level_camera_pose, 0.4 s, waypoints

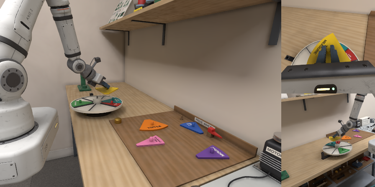R -191 218 952, 51 59 62, 75 5 -66, 12. Camera 374, 1 26 97, 100 -3 0
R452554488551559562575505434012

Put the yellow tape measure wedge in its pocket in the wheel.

R431560505535558574588507453000
